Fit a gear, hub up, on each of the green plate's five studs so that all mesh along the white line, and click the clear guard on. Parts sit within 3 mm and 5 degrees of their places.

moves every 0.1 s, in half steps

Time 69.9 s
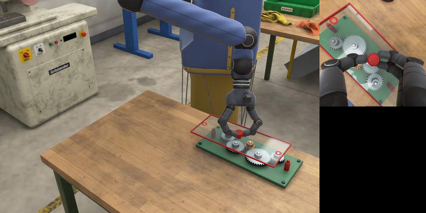C533 R571694497493586450400491497021t500477658i515521660m485521659e477576554

R561502492
R540504495497498499500
R521502499
hold
Rt500515493i500486493m500486493
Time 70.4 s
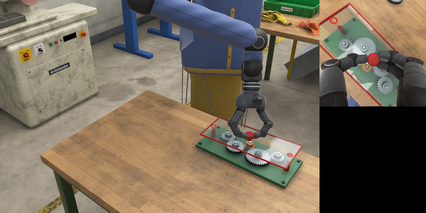C533 R579696496494586449400491496021t500477658i515521660m485521659e485578550

hold
R503496501501500502500
R504500501e510498499
R504502501501502504500
R505504503e518494498
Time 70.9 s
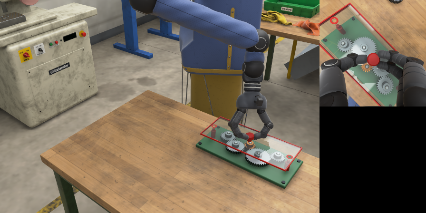C533 R579697496492586450401489497021t500477658i515520660m485520659e488577550

R505504503501502502500e522488501
R503504503e520484504
R501506502501500502500e516488503
R501508502e508498499
R503510501e503510495
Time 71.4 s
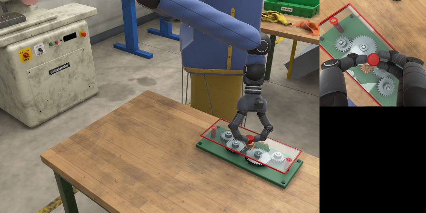C533 R579699496491586450401488498021t500477658i515521660m485521659e493573551

R503512503e500514494
R503514501e500516494
R504516501e502516493
R504506501
R504508501
hold
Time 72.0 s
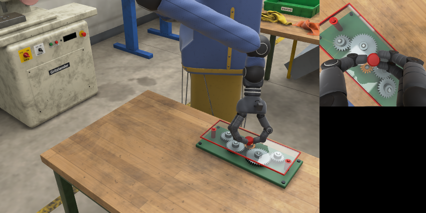C533 R579702496491586450401488497021t500477657i515520659m485521659e493574550

hold
R504512501
R504518501
R504520501t500516492i500486494m500486495
R503524501
R504524501
